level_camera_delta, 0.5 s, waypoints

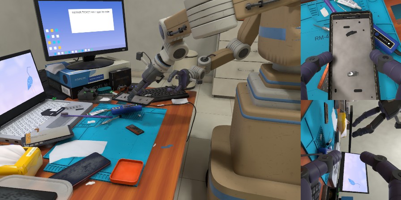R 85 323 941, -64 0 -77, 0 -100 0, 25, tips 0 -21 146, 0 20 147. L -55 306 779, -57 78 26, 42 0 91, 52, tips 0 35 146, 0 -34 147. Camera 421, 0 39 92, 100 0 0

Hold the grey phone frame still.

R500500500499501500500i500501500 L570500543500522499486t500476493i500535488
